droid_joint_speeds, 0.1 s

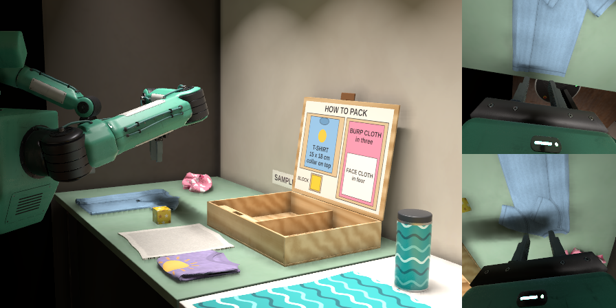R joints 107 23 -101 76 -75 90 -94, 681 -116 160, 0 -1 -100, 56 83 -1, 40. L joints 125 19 -118 108 120 -68 39, 499 32 137, -2 0 -100, -57 -82 1, 41. Torso joints 506. Base. Camera -1046 -1240 493, 89 43 -15, 43 -90 0

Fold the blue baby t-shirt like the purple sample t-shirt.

[-0.02, 0.30, 0.02, 0.42, -0.07, -0.05, -0.32, 0.63, 0.11, -0.22, -0.11, 0.10, -0.08, 0.19, 0.84, 0.63, 0.000, -0.001, -0.003, -0.01]
